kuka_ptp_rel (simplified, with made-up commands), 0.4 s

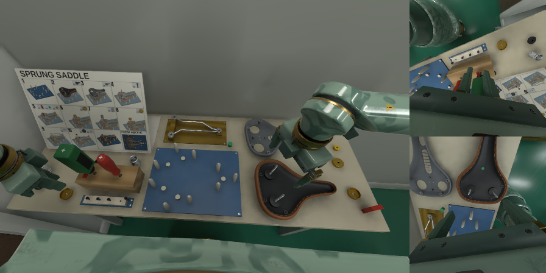R joints 87 53 -98 131 -134 99 -63, 341 -198 182, -1 0 -100, -92 -38 1, 110. L joints 129 113 -138 139 100 -99 27, 256 397 169, 9 -7 -99, 56 83 -1, 24. Torso joints 378. Base. Camera 123 5 614, 56 4 -83, 6 -100 0

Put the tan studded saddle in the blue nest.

R: PTP_REL {A1 -7.22, A2 0.82, A3 -0.49, A4 -1.06, A5 -6.32, A6 -2.98, A7 14.54}
L: PTP_REL {A1 -17.08, A2 -14.09, A3 -6.37, A4 -8.82, A5 -20.18, A6 33.96, A7 -12.37}
